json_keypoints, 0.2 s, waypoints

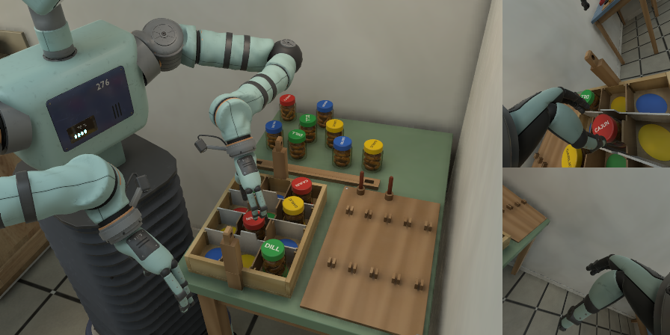R 508 -170 1038, -1 0 -100, 100 0 -1, 81, tips 13 -10 103, 18 89 104, 3 90 105. L 423 118 947, 0 0 -100, -91 42 0, 54, tips 13 -6 105, 18 -72 105, 4 -73 105. Base. Camera 949 -384 1624, -56 55 -62, 75 66 -9
{"right": {"points": [508.5, -170.0, 1157.6, 457.5, -169.8, 1037.9, 558.1, -169.9, 1037.3], "thumb": [12.6, -10.3, 103.3], "index": [17.8, 89.0, 104.3], "middle": [3.4, 89.6, 105.3]}, "left": {"points": [423.1, 118.1, 1066.6, 389.6, 134.0, 946.6, 456.6, 102.7, 946.5], "thumb": [12.8, -5.9, 104.6], "index": [17.8, -71.9, 105.3], "middle": [3.5, -73.0, 105.4]}, "base": [0.0, 0.0, 0.000]}

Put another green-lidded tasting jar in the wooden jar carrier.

{"right": {"points": [508.6, -169.6, 1157.7, 457.5, -169.4, 1038.1, 558.1, -169.5, 1037.4]}, "left": {"points": [423.2, 118.3, 1066.2, 389.6, 134.2, 946.3, 456.5, 102.9, 946.2], "thumb": [12.8, -5.6, 104.6], "index": [17.8, -72.1, 105.3], "middle": [3.6, -73.2, 105.4]}, "base": [0.6, -0.6, 0.001]}
